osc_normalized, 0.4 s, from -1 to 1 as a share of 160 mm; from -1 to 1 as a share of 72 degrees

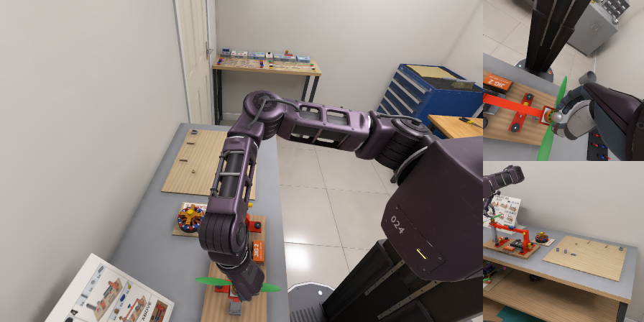R 447 -37 1083, 28 -20 -94, -77 54 -34, 23, tips 12 21 104, 20 58 105, 6 57 105, -8 34 56, -18 33 50. Base. Camera 501 153 1614, -17 -73 -66, -98 19 4

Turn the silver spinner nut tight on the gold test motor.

[-0.002, -0.009, -0.022, 0.003, 0.003, 0.527, 0.42, 0.000, 0.000, 0.000, 0.000, 0.000, 0.000, 0.000, 0.000, 0.000, 0.000, 0.000, 0.000, 0.000, 0.000, 0.000, 0.000, 0.000, 0.000]
